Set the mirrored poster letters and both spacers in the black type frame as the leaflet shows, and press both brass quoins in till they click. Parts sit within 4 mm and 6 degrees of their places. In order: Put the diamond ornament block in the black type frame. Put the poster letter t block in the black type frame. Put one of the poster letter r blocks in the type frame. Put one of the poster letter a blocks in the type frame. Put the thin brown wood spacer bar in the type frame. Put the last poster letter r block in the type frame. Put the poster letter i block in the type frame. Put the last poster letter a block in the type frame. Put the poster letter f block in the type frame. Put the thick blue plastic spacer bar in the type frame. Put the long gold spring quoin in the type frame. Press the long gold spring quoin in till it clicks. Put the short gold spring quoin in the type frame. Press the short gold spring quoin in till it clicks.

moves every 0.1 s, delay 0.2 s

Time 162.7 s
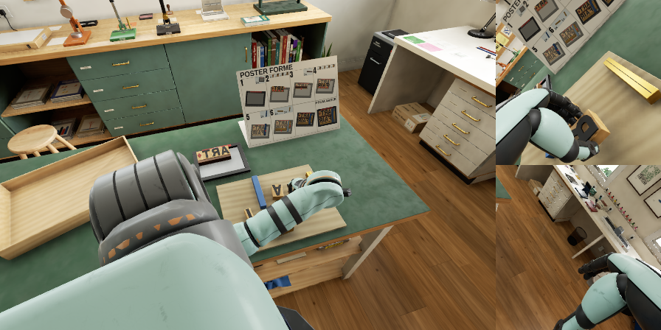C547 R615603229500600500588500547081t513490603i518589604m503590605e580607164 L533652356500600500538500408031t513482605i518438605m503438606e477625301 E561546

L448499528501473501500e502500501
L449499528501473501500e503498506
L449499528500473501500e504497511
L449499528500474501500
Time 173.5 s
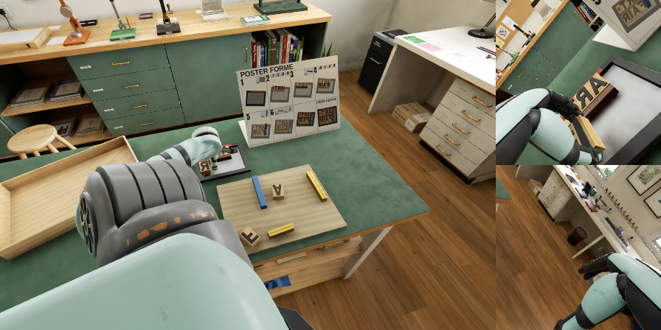C548 R615602229500600500588500547081t513490603i518589604m503590605e580607164 L464654400500600500526500403045t513491605i517433605m504433605e424598319 E561546

L500508501499502506500
L500511500
L499512499
L497508497
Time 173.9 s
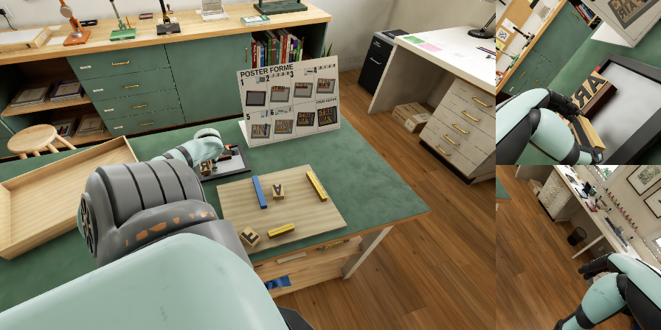C548 R615602229500600500588500547081t513490603i518589604m503590605e581607164 L464656400495600499525500403045t513491605i517433605m504433605e426598320 E561546

L497503497
L497501497
L498500497t499489499i501507499m500505499
L499499498
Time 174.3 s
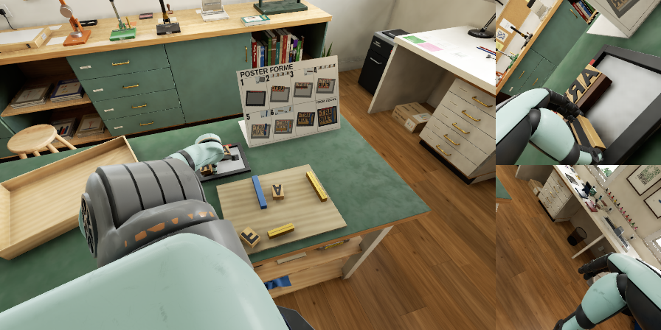C548 R615602229500600500588500547081t513490603i518589604m503590605e580607164 L463661399495600499524500403045t513491605i517433605m504433605e426600320 E561546

hold
hold
L499499499t500494500i500503500m500503500
Lt501500500i499500500m500500501
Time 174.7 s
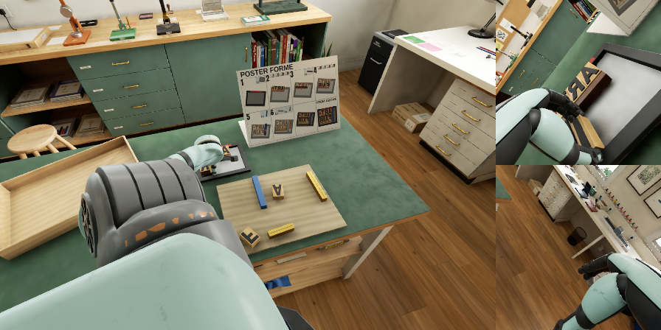C548 R615603229500600500588500547081t513490603i518589604m503590605e580607164 L463661399495600499524500403045t512491605i518433605m504433605e426600319 E561546

Lt500501500i500499500m500499500
Lt500502500i500498500m500498500
Lt500502500i500498500m500498499
L500499499501500501500t500503500i500497500m500497500
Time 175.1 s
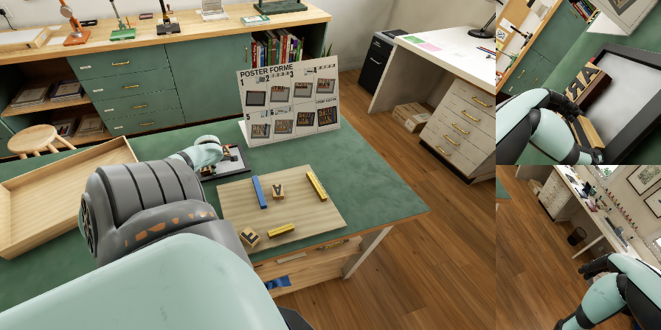C548 R615603229500600500588500547081t513490603i518589604m503590605e580607164 L463661399495600499524500403048t512492605i518432605m504432606e426600319 E561546

L499497498506500500500t500504500i500497500m500496500
L499495497512499499500t500505500m500496500
L499495499514499500500
L498495503513499500500m500499500
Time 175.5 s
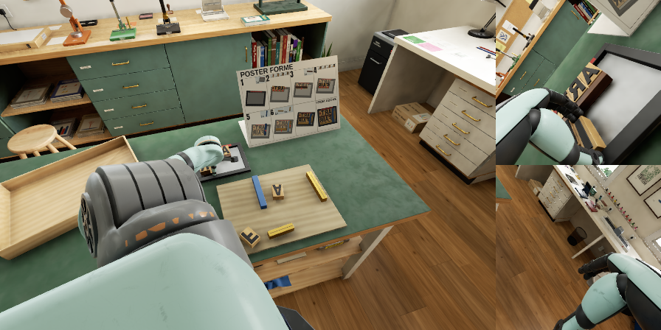C548 R615603229500600500588500547081t513490603i518589604m503590605e580607164 L463661399494600502524504403053t512494605i518429605m504429605e425600318 E561546

L497497506509500500500t500499500m500501500
L496499508504500500500t500498500
L497500507502500500500t500497500
L498500506t500497500
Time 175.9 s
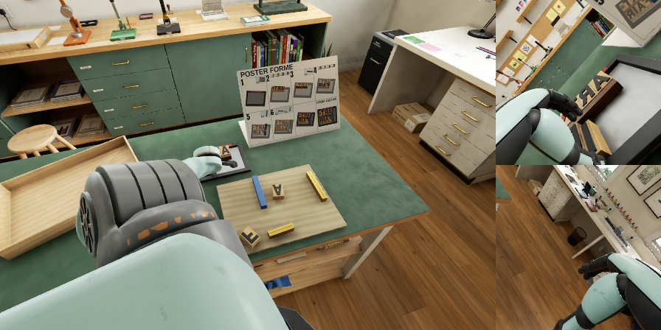C547 R615602229500600500588500547081t513490603i518589604m503590605e580607164 L462659401495598519525520405058t512498604i518428605m504427605e425603314 E561546

L499496502i500499500m500499500
L500491498500500500500
L500485498496500499500e494490506
L500481499492500498500
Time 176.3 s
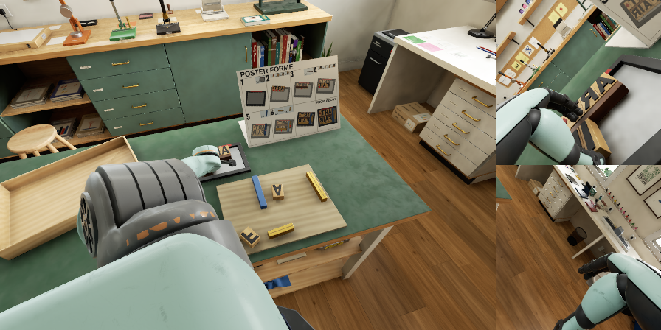C548 R615602228500600500588500547081t513490603i518589604m503590605e580607163 L461659403495598521525522406056t512496604i518428605m504427605e425602314 E561546

L500486499494500498500
hold
L500498500
hold
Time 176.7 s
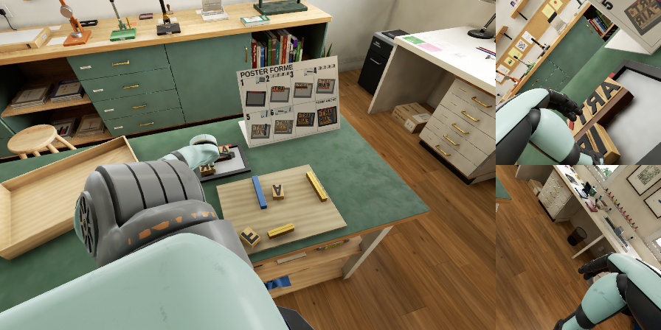C547 R615603229500600500588500547081t513490603i518589604m503590605e580607164 L461654403497599513526514404056t512495604i518427605m504427605e423598317 E561546

L502497498500499500500t500497500i500504500m500503500
L508492495499495500500t500495500i500506500m500505500
L516489491499490500500t500495500
L529492484498481499500t500499500i500501500m500501500
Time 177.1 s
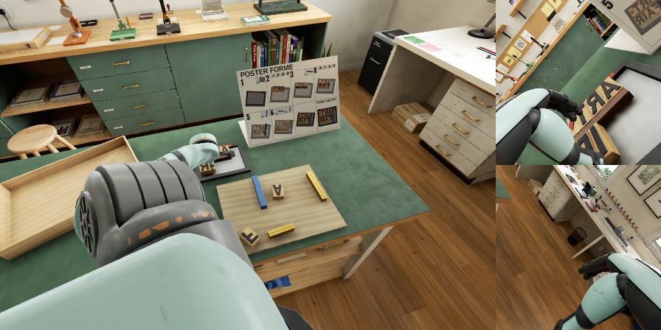C548 R615603229500600500588500547081t513490603i518589604m503590605e580607164 L461654403497599513526513404055t512495604i518428605m504427605e423598317 E561546

L541496478498473499500t501496500i499503500m500502500
L548498475498470499500t500498500i500501500
L549498474497470499500t500497500i500502500
L548498474497470499500t500499500i500499500e584526490
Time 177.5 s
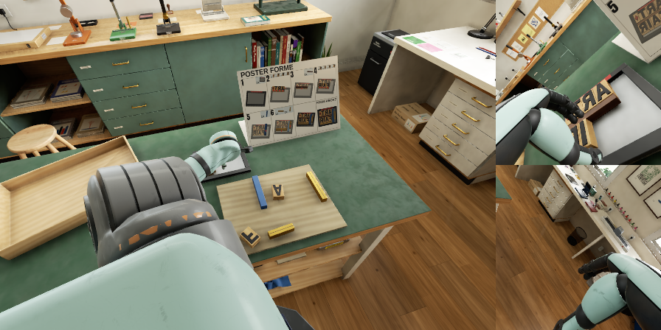C548 R615603229500600500588500547081t513490603i518589604m503590605e581607164 L473651396496599509552510415046t512491604i518433605m504431605e438611316 E561546

L548499473498469499500e585515489
L547499473498469498500
L547498474498470498500
L545499475499471498500
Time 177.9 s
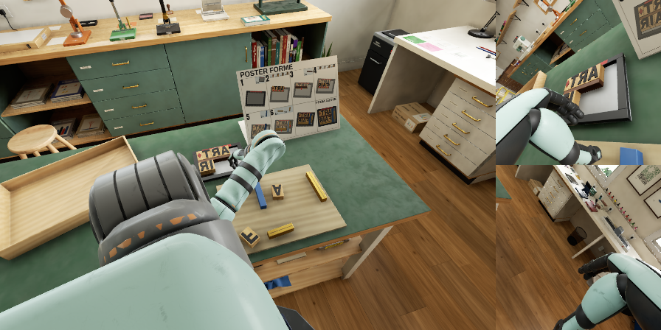C548 R615603229500600500588500547081t513490603i518589604m503590605e580607164 L494651385496600504585506447043t513488604i518433605m504432605e473623311 E561546

L542499476499473498500
L535499480499478499500
L525499485500484499500
L513498492500491499500
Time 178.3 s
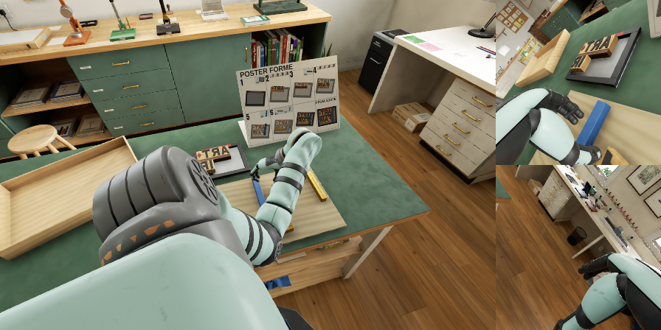C548 R615603228500600500588500547081t513490603i518589604m503590605e580607164 L513651374499600500599501488043t513488604i518433605m504432605e505618304 E561546

hold
hold
L499499499
L499500499e496501502
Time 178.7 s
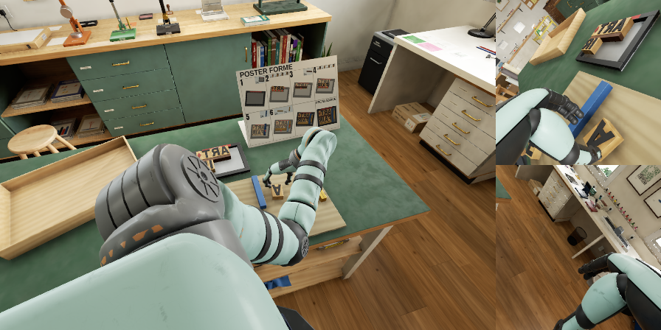C547 R614603228500600500588500547081t513490603i518589604m503590605e580607164 L520651370500600500600500504043t513488604i518433605m504432605e514614303 E561546

L499506500e492503504
L498513500
L498517500500499500500
L499517500
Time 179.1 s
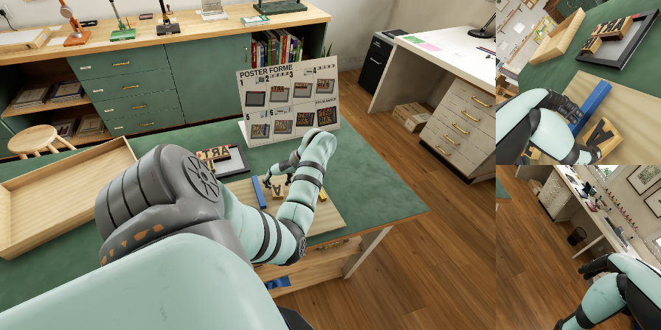C547 R615603228500600500588500547081t513490603i518589604m503590605e580608164 L520652370500600500600500503043t513488604i518433605m504432605e513615303 E561546

L499513499e500500500
L499508499e502500499
hold
hold
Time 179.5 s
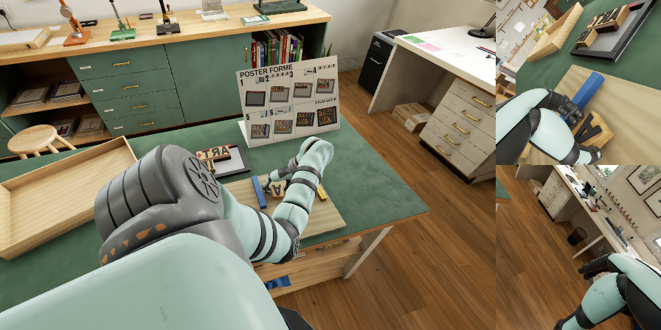C548 R615603228500600500588500547081t513490603i518589604m503590605e580607164 L520660370500600500600500504043t513488604i518433605m504432605e511615304 E561546

L499499500
hold
Lt500497500i500503500m500503500
Lt500495500i500505500m500505500
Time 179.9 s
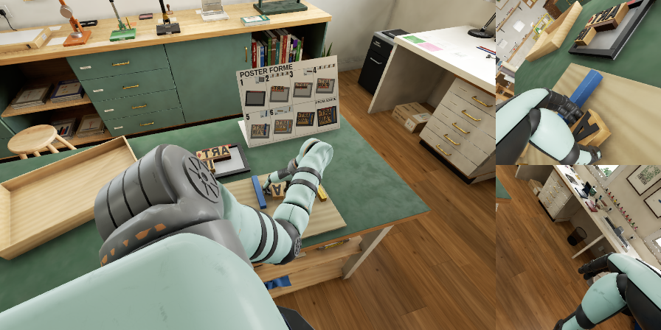C548 R614603228500600500588500547081t513490603i518589604m503590605e580607164 L520661370500600500600500504043t513488604i518433605m504432605e511615304 E561546

L499499499i500505500m499505500
Lt500496500i500505500m499505500
Lt500496500i500505500m500505500
Lt500499500i500501500m500501500
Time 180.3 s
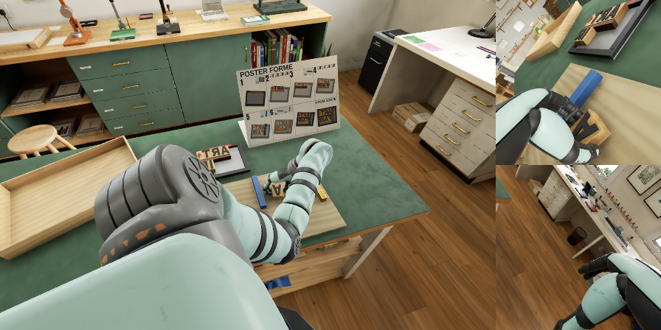C548 R614603228500600500588500547081t513490603i518589604m503590605e580607164 L520661370500600500600500504035t513485605i518437605m504437605e511615304 E561546

L500498500t500495499i500502499m500501499
L500491500t501490498i500505499m500502499
L498483500500501500500t501489498i500506499m500503499
L495477503500508500500t500489498i500507499m500505499
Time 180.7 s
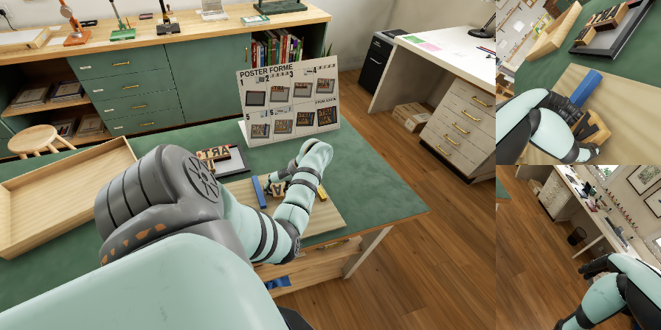C548 R614603228500600500588500547081t513490603i518589604m503590605e580607164 L520660370500600500600500504033t513484605i518439605m503438605e511615304 E561546

L490476507500517500500
L484484511500526500500
L480493513500532500500t501489498e451518505
L479498514500535500500
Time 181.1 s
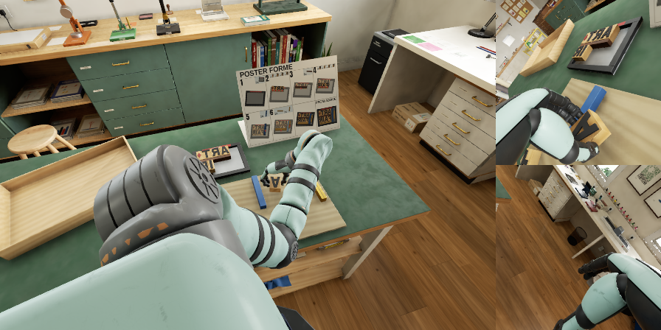C547 R614603228500600500588500547081t513490603i518589604m503590605e580607164 L517651373501600500599499486032t513483604i518439605m503439605e509617303 E561546

L479499514500536500500
L479500514500535500500
L479499514500535499500e431498517
L480499514500535499500
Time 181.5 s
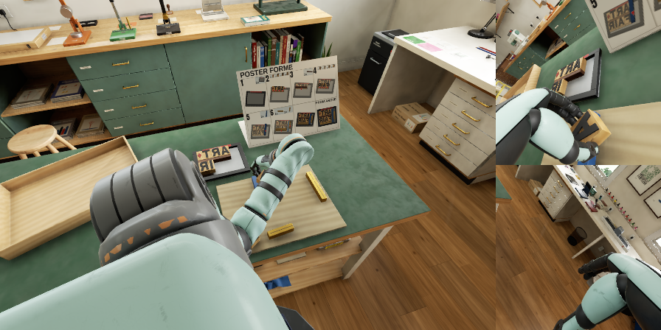C548 R615603228500600500588500547081t513490603i518589604m503590605e580608164 L509651379499600500578501437031t513483604i518439605m503439605e486624305 E561546

L479499514500536499500
L479498515499536499500
L479498514499535499500
L479498514500535499500e442461518
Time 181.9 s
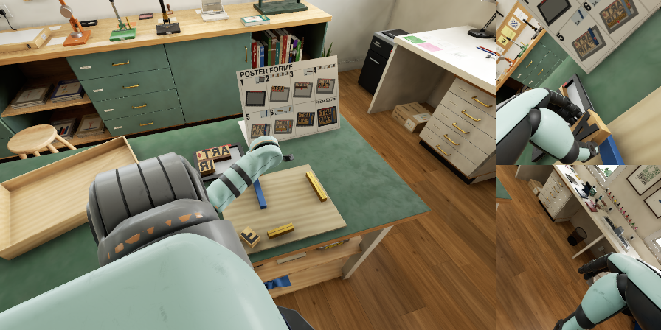C548 R615603228500600500588500547081t513490603i518589604m503590605e580607164 L500651385499600500534500406031t513483604i518439605m503439605e456620313 E561546

L480498515500536498500
L480498514499536498500
L479497514500535499500
L479497515500535499500
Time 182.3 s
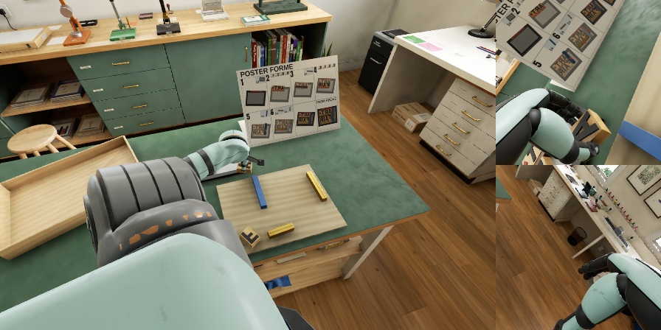C548 R615602229500600500588500547081t513490603i518589604m503590605e580607164 L492651391499600499480499402031t513483604i518439605m503439605e432603321 E561546

L479497515499535498500
L479496516500535499500e495460522
L478496518501534499500e505487513
L480497517501533499500
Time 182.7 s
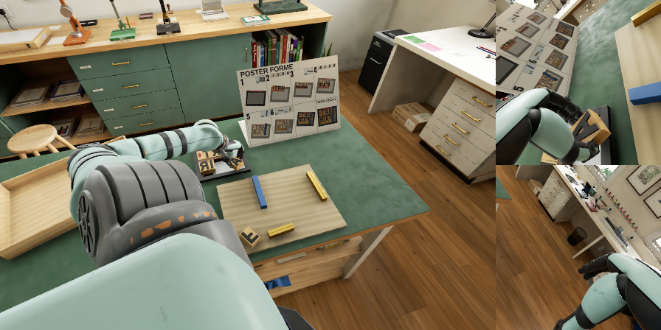C548 R615602229500600500588500547081t513490603i518589604m503590605e581607164 L483652397498600499432498427031t513483604i518439605m503439605e422583330 E561546

L483498513501531499500
L489503508500523499500
L494508504500513500500
L497505502500506500500
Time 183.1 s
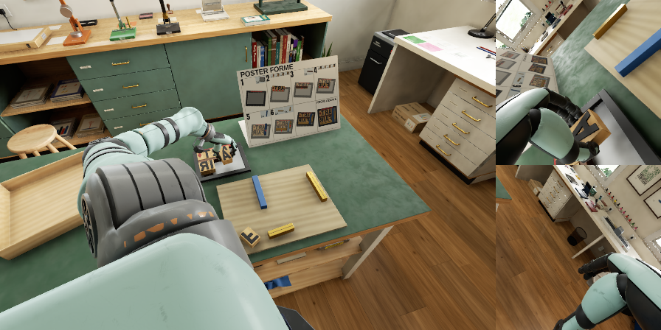C548 R615602228500600500588500547081t513490603i518589604m503590605e580607164 L475652404500600500406500466031t513483604i518439605m503439605e426583334 E561546

hold
hold
hold
L499503498501500500500
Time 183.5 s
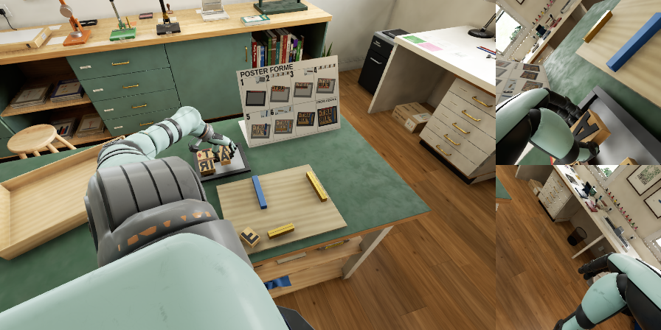C548 R615602228500600500588500547081t513490603i518589604m503590605e580607163 L474654405500600500403500474031t513483604i518439605m503439605e431587336 E561546

L499508497501501500500
L499511498
L499511499
L499508500
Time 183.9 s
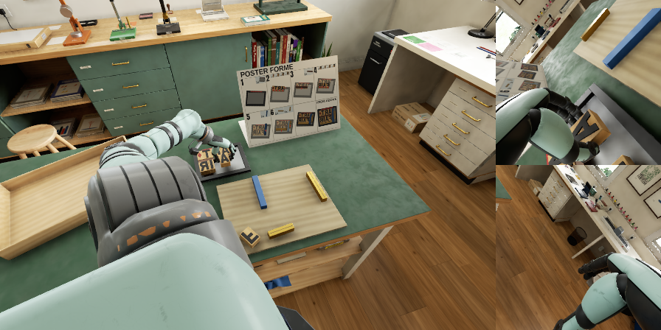C548 R615602228500600500588500547081t513490603i518589604m503590605e580607164 L474657405500600500403500475031t513483604i518439605m503439605e432588336 E561546

L498505500
L499502500501500500500
L499501500
hold
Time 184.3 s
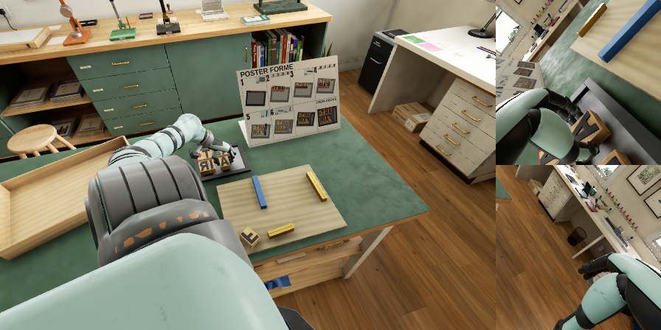C548 R615602228500600500588500547081t513490603i518589604m503590605e580607163 L473661405500600500403500475031t513483604i518439605m503439605e435591336 E561546

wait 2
Lt500494499i500504499m500502499
L500499499t500501500i500501500m500501500
Li500499500m500499500
Lt500501500i500498500m500498500
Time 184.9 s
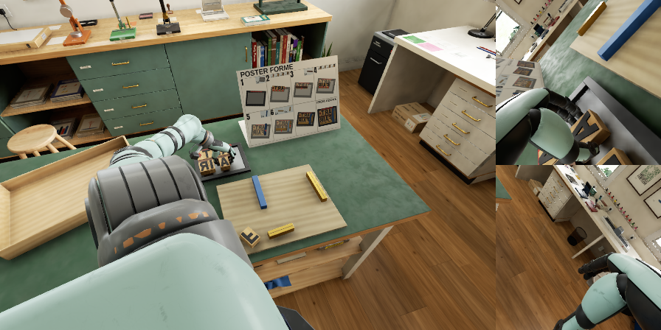C548 R615602228500600500588500547081t513490603i518589604m503590605e580607163 L473662406500600501403500475032t513484604i518439605m503439605e435591336 E561546

Lt500501500i500497500m500497500
L500498499500500501500t500502500i500497500m500497500
L501497499498500507500t500503500i500497500m500497500
L503496500496500514500t500502500
L505495500494499520500
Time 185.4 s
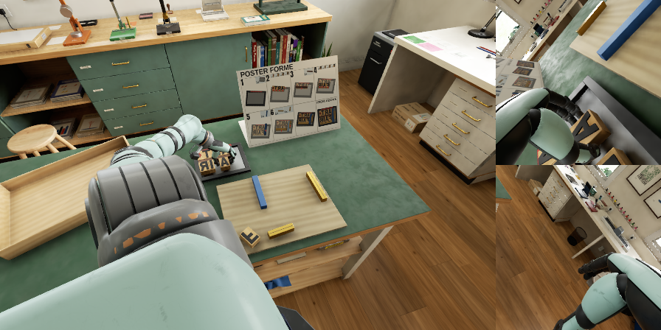C548 R615602228500600500588500547081t513490603i518589604m503590605e580607164 L473662406500600501403500475037t513486604i518436605m503436605e436591336 E561546

L504495500493499523500
L499495499495499518500
L493496498497499511500
L489497496498500506500
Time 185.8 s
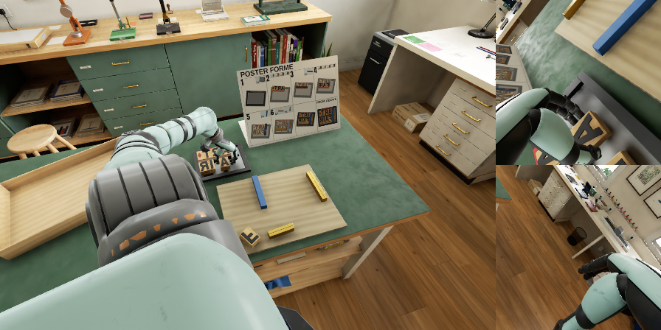C548 R615602228500600500588500547081t513490603i518589604m503590605e580607164 L474661406472596493407471476041t513488604i518434605m503434605e440585343 E561546

L488498496
L490499496
L494498497
L498495498
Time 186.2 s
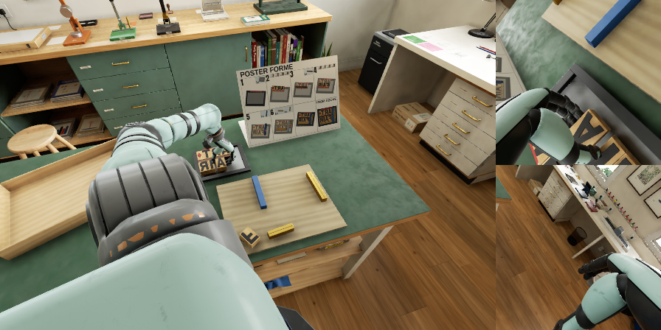C548 R615602228500600500588500547081t513490603i518589604m503590605e580607163 L469660405461592489411460476041t513488604i518434605m503434605e439582345 E561546

L501492499501500499500
L500486499503500491500
L498481498504500485500
L498486498503500489500
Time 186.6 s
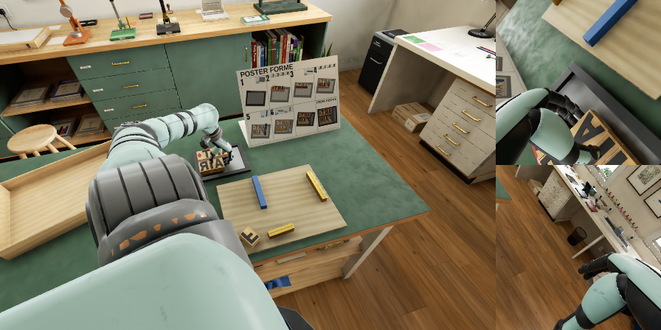C548 R615602228500600500588500547081t513490603i518589604m503590605e580607163 L468659404462592490411461476041t513488604i518434605m503434605e438581344 E561546

L499494499
hold
hold
hold
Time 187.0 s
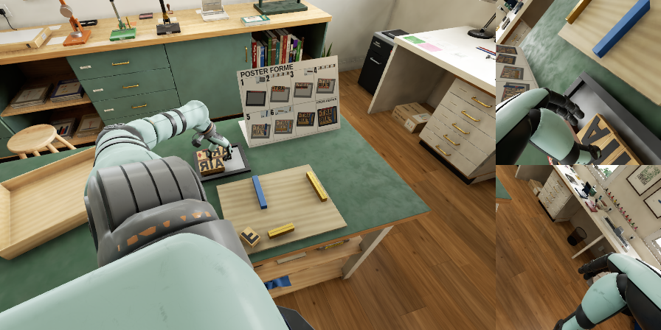C548 R615602228500600500588500547081t513490603i518589604m503590605e581607164 L469654404476597494406475475041t513488604i518434605m503434605e432580341 E561546

hold
L501491492500506499500t500501500i500499500m500499500
L504485485500513498500
L508488475500523498500
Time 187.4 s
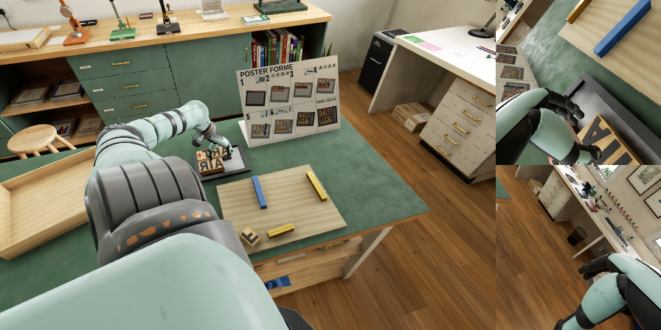C548 R615602228500600500588500547081t513490603i518589604m503590605e580607163 L468655404476597493407475475041t513488604i518434605m503434605e432580341 E561546

L511494467500531497500
L512498464500534497500
L512499463499535497500
L513498464498535497500
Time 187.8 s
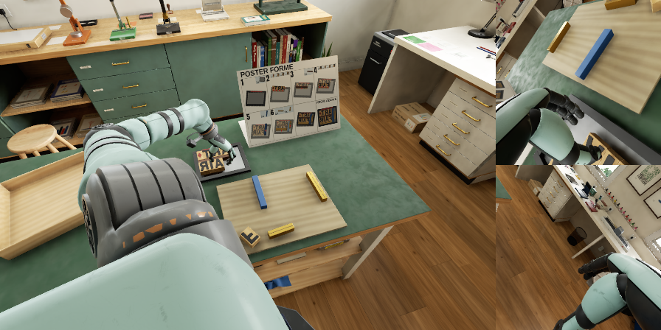C548 R615602228500600500588500547081t513490603i518589604m503590605e580607164 L472651395478598502403478506043t513488604i518433605m503433605e427578338 E561546

L513498464497535497500
L512499464497535497500
L512499464497536497500
L513498464497536498500
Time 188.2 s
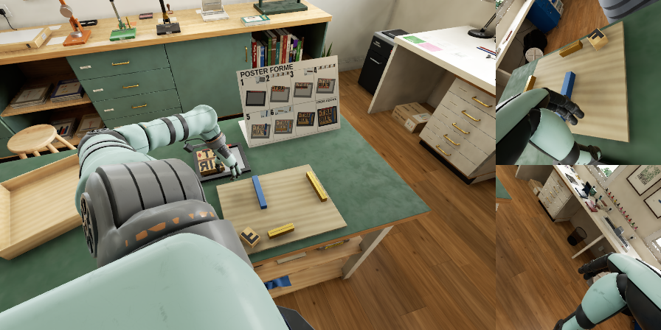C548 R615602229500600500588500547081t513490603i518589604m503590605e580607164 L478651380486598510418483555043t513488604i518433605m503433605e426579336 E561546

L513498464496535499500
L512498464496535499500
L512498464496535499500
L513498465496535499500
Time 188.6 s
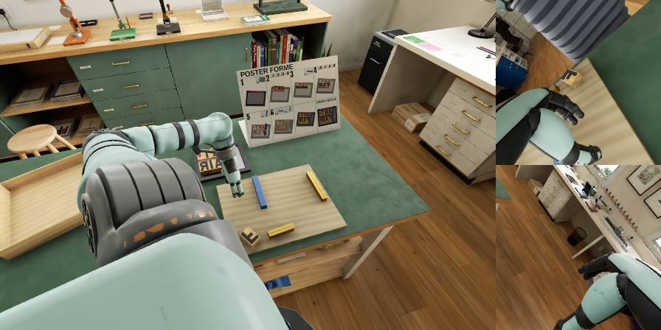C548 R615602229500600500588500547081t513490603i518589604m503590605e580607164 L483651364495599511458487590043t513488604i518433605m503433605e428580338 E561546

L513499465496535500500
L513499465496535501500
L513498465496535501500
L512498466496534501500
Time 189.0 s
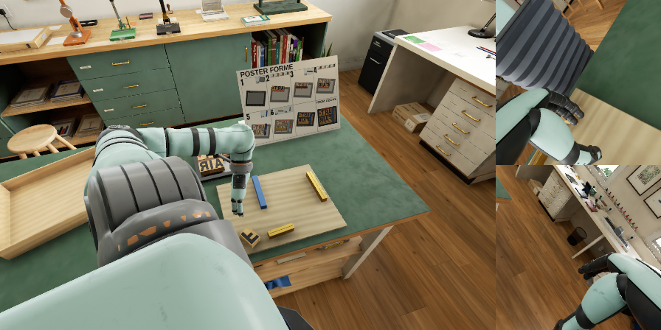C548 R615602229500600500588500547081t513490603i518589604m503590605e580607164 L489651349501600507510493599043t513488604i518433605m503433605e433581341 E561546

L511498469497531501500
L509498475498525501500
L507498481498518501500
L504498489499510501500
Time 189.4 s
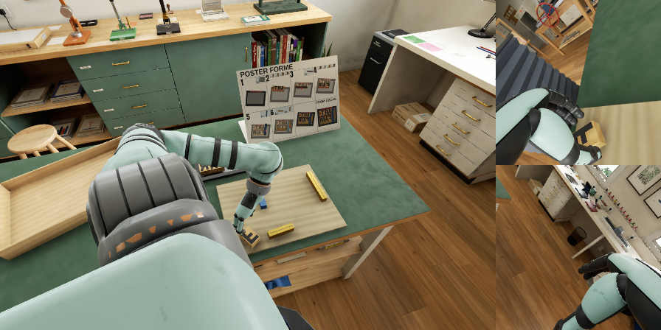C548 R615603229500600500588500547081t513490603i518589604m503590605e580607164 L494651334501600502558498582043t513488604i518433605m503433605e442584345 E561546

hold
hold
L499499499
hold
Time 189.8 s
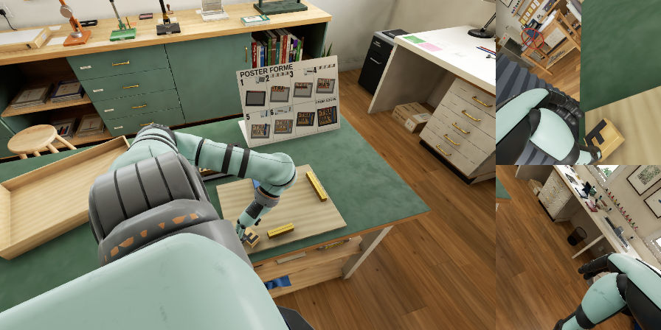C548 R615603228500600500588500547081t513490603i518589604m503590605e580607164 L496651330500600501571500570043t513488604i518433605m503433605e447585347 E561546

hold
hold
hold
L499499498
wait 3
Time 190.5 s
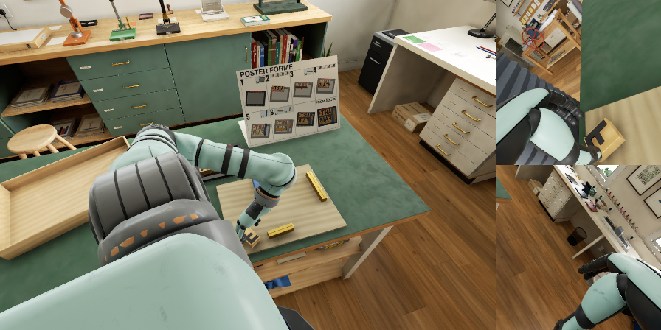C548 R615602228500600500588500547081t513490603i518589604m503590605e580607164 L496651329500600500571500570043t513488604i518433605m503433605e447585347 E561546

L500505500e500508495
L499513501
L499516500
L499516500500500500500
L499512499
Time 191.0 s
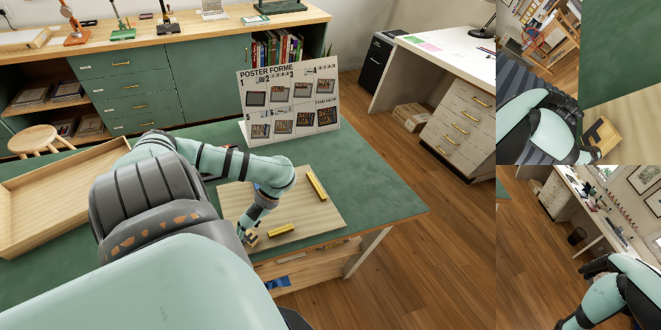C548 R615603229500600500588500547081t513490603i518589604m503590605e580608164 L496654330500600500571500570043t513488604i518433605m503433605e447589345 E561546

L500508499
hold
hold
hold
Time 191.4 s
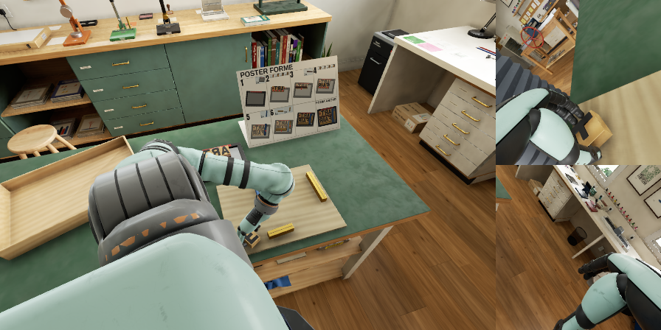C548 R615603229500600500588500547081t513490603i518589604m503590605e580608164 L496661330500600500571500571043t513488604i518433605m503433605e448593343 E561546

hold
L499499499t500497500i500503500m500503500
L499500499t500495500i500505500m500505500
Lt500495500m500505500
Lt500495500i500505500m500505500
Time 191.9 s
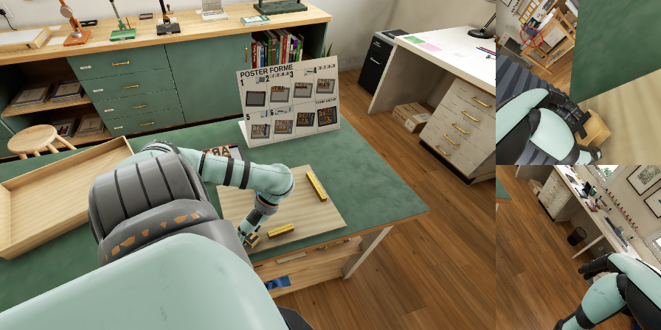C548 R615603229500600500588500547081t513490603i518589604m503590605e580608164 L496661330500600500571500570042t513488604i518433605m503433605e448593342 E561546

Lt500496500i500505500m500506500
L500497499t500499500i500501500m500501500
L500490499t500494499i499502499m501501499
L499483500500499500500t501490498i499504499m501502499
